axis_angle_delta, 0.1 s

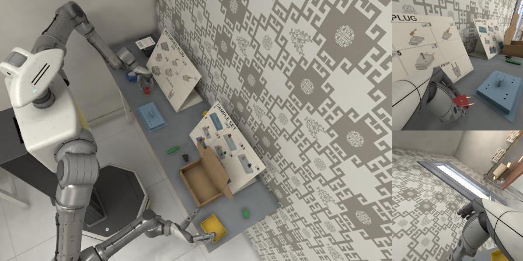R 393 -545 221, 100 3 9, 2 -99 12, 104, tips 9 -10 133, 25 112 135, 7 113 135, -11 113 131. L 509 315 50, -19 -48 -86, -89 44 -5, 14, tips 15 -29 134, 17 -70 135, 7 -48 69, -11 -45 61. Base. Camera 184 -635 1386, 30 37 -88, 86 -50 8

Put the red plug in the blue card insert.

right position: 0.0 0.0 0.0
left position: -1.7 -1.7 1.0; rotation: 0.46 -0.72 -0.52 15.3; gripper: 0.0; thumb: 0.1 -0.8 -0.2; index: 0.1 0.8 -0.2; middle: 0.0 0.0 0.0; ring: 0.0 0.0 0.0
base: 0.0 0.0 0.0
